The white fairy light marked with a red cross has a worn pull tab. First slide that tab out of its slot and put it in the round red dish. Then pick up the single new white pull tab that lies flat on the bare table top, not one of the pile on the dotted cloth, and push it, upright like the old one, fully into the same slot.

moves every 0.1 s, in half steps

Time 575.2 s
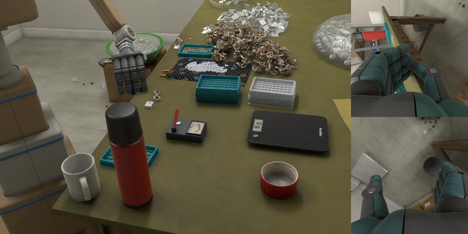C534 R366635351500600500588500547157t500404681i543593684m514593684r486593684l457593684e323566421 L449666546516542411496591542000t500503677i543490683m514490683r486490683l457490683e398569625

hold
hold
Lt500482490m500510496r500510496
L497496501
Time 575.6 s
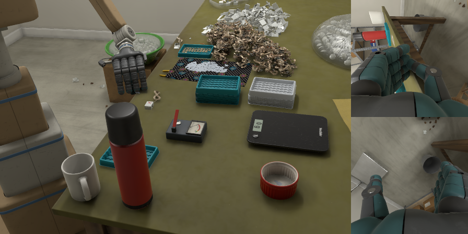C534 R366635351500600500588500547157t500404681i543593684m514593684r486593684l457593684e323566421 L449666546516542411496591542000t500503677i543490683m514490683r486490683l457490683e398569625

hold
Lt500483490m500509496r500509496
Lm500508496r500508496
hold
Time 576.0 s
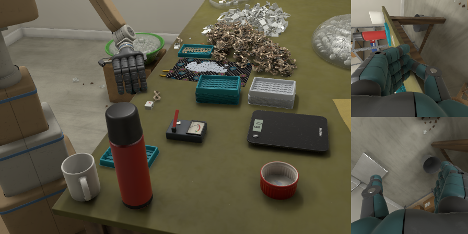C534 R366635351500600500588500547157t500404681i543593684m514593684r486593684l457593684e322566421 L449666546516542411495591542000t500503677i543490683m514490683r486490683l457490683e397568625

L499498502t500489492i500506497m500504497r500504497l500506497
L498500504t500507498i500495499m500493499r500493499l500495499
Lt500526503i500485501m500489500r500489500l500485501
Lt500526503i500483501m500480501r500480501l500483501
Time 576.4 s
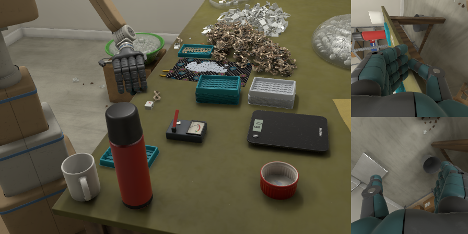C534 R366635351500600500588500547157t500404681i543593684m514593684r486593684l457593684e322566421 L449666547516542411495591542006t500514677i543482683m514482683r486482683l457482683e398569625

Lt500525503
Lt500515502m500491501r500491501
hold
Lt500504501m500499500r500499500
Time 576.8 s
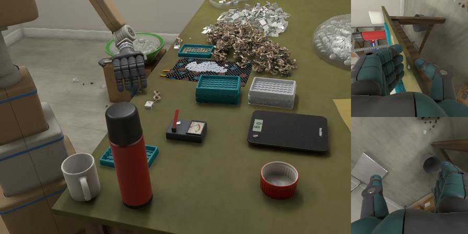C534 R366635351500600500588500547157t500404681i543593684m514593684r486593684l457593684e322566421 L449666546516542411495591542034t500531680i543471684m514471684r486471684l457471684e398569625

L499496502
hold
Lt500500501
L498496499t500499500
Lm500501500r500501500
L497496501m500501500r500501500
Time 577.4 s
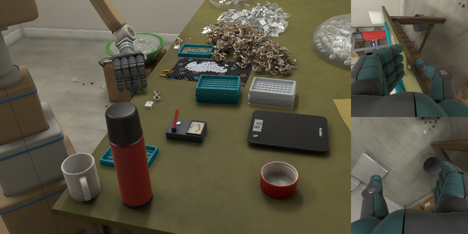C534 R366635351500600500588500547157t500404681i543593684m514593684r486593684l457593684e322566421 L449666546516542411495591542034t500532680i543472683m514472683r486472683l457472683e398568625

Lm500501500r500501500
Lm500500501r500500501
Lm500499500r500499500
Lm500499500r500499500
Lm500499500r500499500
Lm500501500r500501500
Lm500501500r500501500
Lm500501500r500501500
Lm500499500r500499500
L497494497m500499500r500499500
L494490489m500499500r500499500
L491486481m500500501r500500501
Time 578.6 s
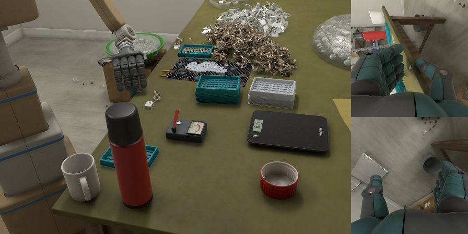C534 R366635351500600500588500547157t500404681i543593684m514593684r486593684l457593684e322566421 L449665545516542411495591542034t500532680i543472683m514472683r486472683l457472683e397568625

L491482476m500501500r500501500
L492478479m500501500r500501500
L495476482m500500499r500500499
L501480487m500499500r500499500
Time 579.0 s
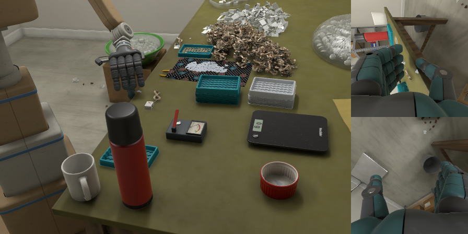C534 R366635351500600500588500547157t500404681i543593684m514593684r486593684l457593684e322566421 L447661540516542411495591542034t500532680i543472683m514472683r486472683l457472683e396566626

L502486494m500499500r500499500
L502490501
hold
hold
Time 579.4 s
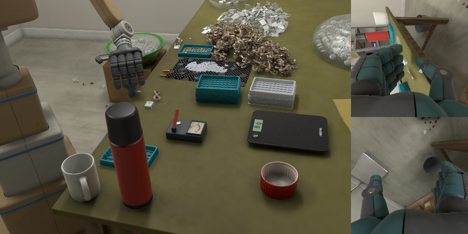C534 R366635351500600500588500547157t500404681i543593684m514593684r486593684l457593684e322566421 L448660540516542411495591542034t500532680i543472683m514472683r486472683l457472683e396565627

hold
L500498504
L501498509
L503496514
L502496516
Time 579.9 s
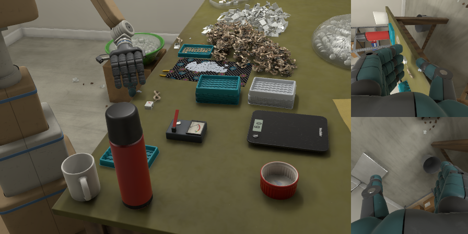C534 R366635351500600500588500547157t500404681i543593684m514593684r486593684l457593684e322566421 L449660541516542411495591542034t500532680i543472683m514472683r486472683l457472683e397565627

L502498516
L502498516
L502498516
L503496514
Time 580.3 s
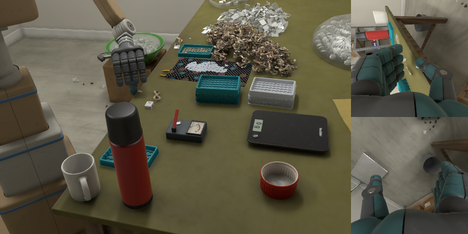C534 R366635351500600500588500547157t500404681i543593684m514593684r486593684l457593684e322566421 L450660545516542411495591542034t500532680i543472683m514472683r486472683l457472683e398564628

L503496514
L502498512
L499498506
hold
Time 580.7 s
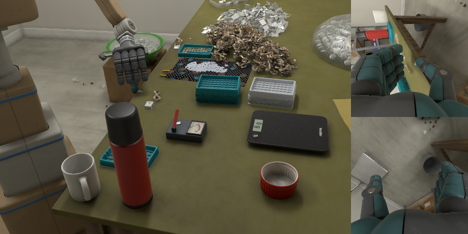C534 R366635351500600500588500547157t500404681i543593684m514593684r486593684l457593684e322566421 L451660547516542411495591542034t500532680i543472683m514472683r486472683l457472683e399563628

hold
L496502505
L492508508
L493516506
L494522504
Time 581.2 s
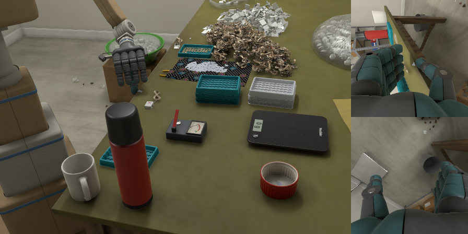C534 R366635351500600500588500547157t500404681i543593684m514593684r486593684l457593684e322566421 L450662548516542411495591542034t500532680i543472683m514472683r486472683l457472683e398565627

L495520502
L497514501
L497508501
hold
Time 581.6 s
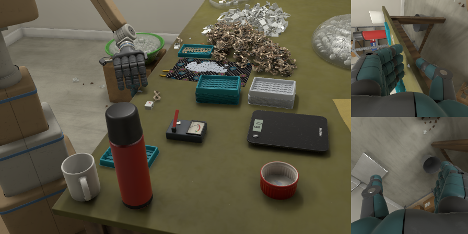C534 R366635351500600500588500547157t500404681i543593684m514593684r486593684l457593684e322566421 L449666548516542411495591541034t500532680i543472683m514472683r486472683l457472683e398568625

hold
hold
hold
L497496501502496501500
L497496501504494500500
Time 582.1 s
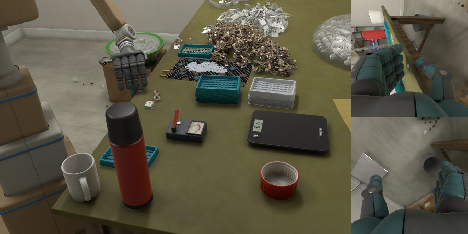C534 R366635351500600500588500547157t500404681i543593684m514593684r486593684l457593684e322566421 L449666548517543411495590542034t500532680i543472683m514472683r486472683l457472683e397568625

L497496501506492501500
L497498503508488501500
L497498501506486501500
L497498501506488501500
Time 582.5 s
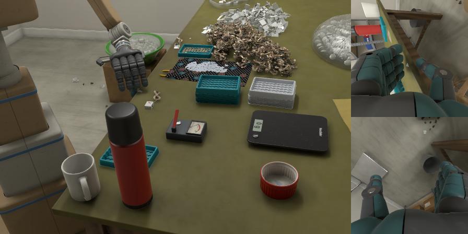C534 R366635351500600500588500547157t500404681i543593684m514593684r486593684l457593684e322566421 L449666548524547415490588546034t500532680i543472683m514472683r486472683l457472683e394565627

L497498501508488501500
L497498503508488501500
L497496503506488501500
L497496501506488501500
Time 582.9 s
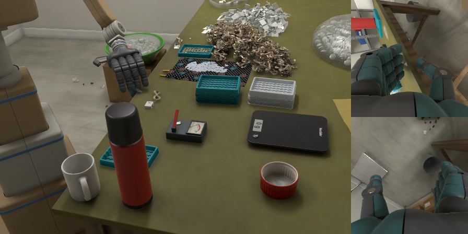C534 R366635351500600500588500547157t500404681i543593684m514593684r486593684l457593684e323566421 L449667549529552420486585550034t500532680i543472683m514472683r486472683l457472683e389564628

L497498501508488501500
L497498503508488501500
L497498503504490500500
L497498501502492501500
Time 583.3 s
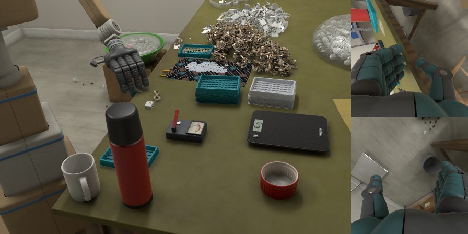C534 R366635351500600500588500547157t500404681i543593684m514593684r486593684l457593684e323566421 L449667549536557426480582553034t500532680i543472683m514472683r486472683l457472683e385563628

L497496501502496501500
L497496501
hold
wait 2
L498498499
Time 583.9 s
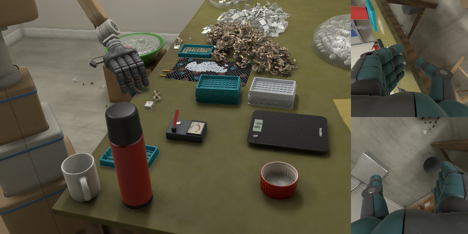C534 R366635351500600500588500547157t500404681i543593684m514593684r486593684l457593684e323566421 L449667549537558427478582553034t500532680i543472683m514472683r486472683l457472683e384562628

L499500497
L499502497
L497504497
L497504497
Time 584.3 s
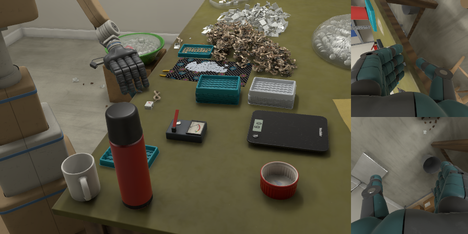C534 R366635351500600500588500547157t500404681i543593684m514593684r486593684l457593684e323566421 L449668548537558427478582553034t500532680i543472683m514472683r486472683l457472683e384564627

L498502499
L499502502
L499502502
L497502501
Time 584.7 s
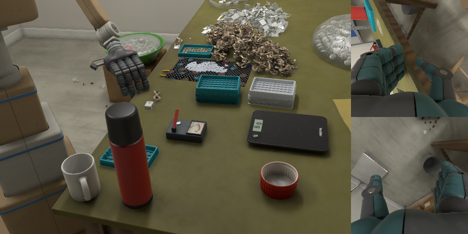C534 R366635351500600500588500547157t500404681i543593684m514593684r486593684l457593684e323566421 L449669548537557427478582553034t500532680i543472683m514472683r486472683l457472683e384565627

L497502501
L497502501
L497504501
L499496502m500501500r500501500
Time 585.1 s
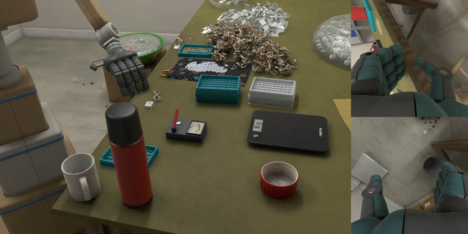C534 R366635351500600500588500547157t500404681i543593684m514593684r486593684l457593684e323566421 L449669548538557427479582553035t500532680i543471683m514471683r486471683l457471683e384565626

Lm500501500
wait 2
L497498501
Lr500501500
L497498501500502500500
